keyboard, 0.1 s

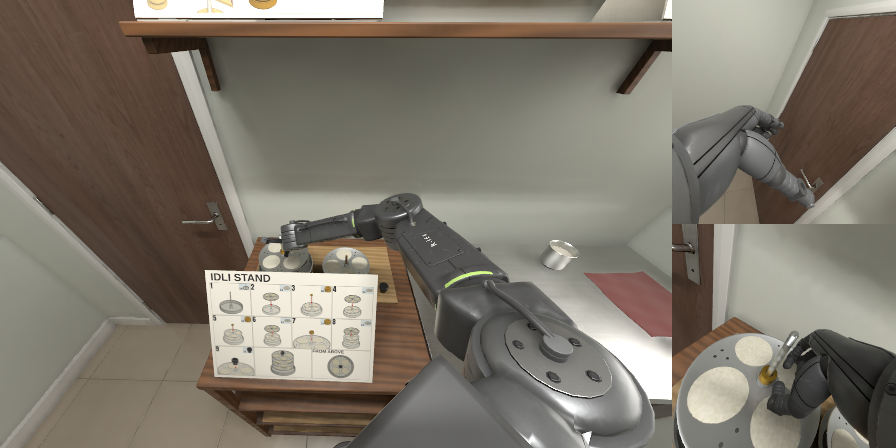R -170 581 546, -27 96 5, 2 -4 100, 12, tips 14 22 90, 15 54 91, 6 38 53, -9 35 47, -18 35 42. L -376 82 191, 4 39 92, 100 3 -6, 81, tips 13 10 103, 18 -89 104, 3 -89 105, -11 -90 102, -24 -88 86. Base. Head -35 40. Camera 1605, 0 65 76, 100 0 0

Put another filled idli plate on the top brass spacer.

R> d23 r2 s2 q1 j1 z6 middle 0 0 2 ring 0 -1 2 little 0 0 1
